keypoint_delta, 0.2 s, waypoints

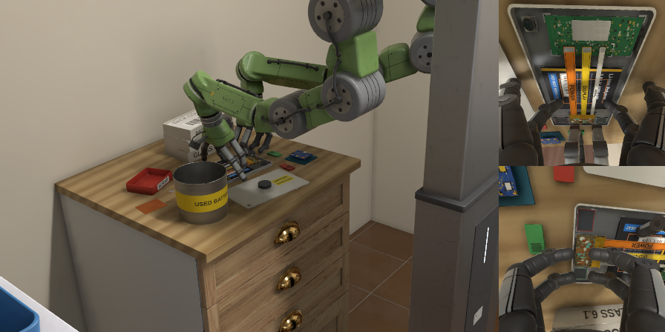R -34 714 1653, -6 100 -5, -68 -8 -73, 16, tips 19 -16 131, 18 16 130, -18 16 131, -18 -16 130. L -100 715 1581, 20 96 19, -64 -1 77, 126, tips 19 90 138, 18 -90 139, -18 -37 147, -18 44 148. Base. Camera 1628, -2 41 91, 100 6 0

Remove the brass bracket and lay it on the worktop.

R487503479501501495495500501i500500501m500500500r500500501 L505521500497502495497500496i500500500m500507502r500499501 B500500500
